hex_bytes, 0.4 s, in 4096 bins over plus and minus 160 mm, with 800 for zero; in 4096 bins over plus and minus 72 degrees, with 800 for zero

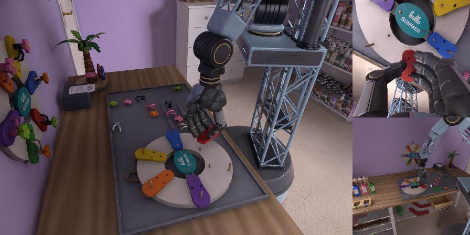R 101 479 617, 0 100 0, -75 0 66, 16, tips 0 -23 175, 30 15 178, 0 16 179, -30 9 175. Camera 579, 0 57 82, 100 -1 0

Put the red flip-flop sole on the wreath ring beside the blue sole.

85180C84E7EC7C5841FD6800800800800800800800800800800800800
